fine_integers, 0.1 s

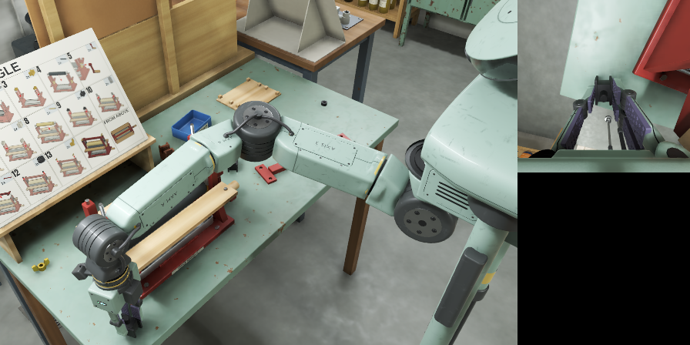R 592 472 46, 1 0 -100, 34 -94 0, 27. Base. Camera 44 703 928, 48 -56 -67, -76 -65 0
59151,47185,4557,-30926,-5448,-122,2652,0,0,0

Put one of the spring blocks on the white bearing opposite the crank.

59160,47202,7966,-30924,-5439,-119,0,-3,1,0
